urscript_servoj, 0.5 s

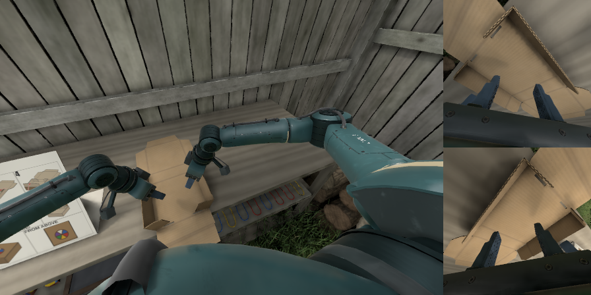R joints 72 38 -90 104 70 -61 14, 465 -70 931, 19 32 -93, -82 58 4, 60. L joints 62 37 -79 105 65 -67 13, 460 64 931, 19 -33 -92, 81 58 -4, 60. Torso joints 476. Base. Camera 105 -32 1408, 67 -29 -69, -39 -92 0
servoj([1.2488, 0.6595, -1.5760, 1.8140, 1.2171, -1.0596, 0.2447]) # right
rq_move(115) # right
servoj([1.0897, 0.6462, -1.3864, 1.8334, 1.1308, -1.1662, 0.2238]) # left
rq_move(115) # left
set_torso([0.476])
set_base([0.000, 0.000, 0.0000])

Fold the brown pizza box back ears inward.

servoj([1.2146, 0.5161, -1.4841, 1.4557, 1.0689, -1.1272, 0.8060]) # right
servoj([1.0799, 0.4991, -1.2875, 1.4744, 0.9658, -1.2197, 0.7602]) # left
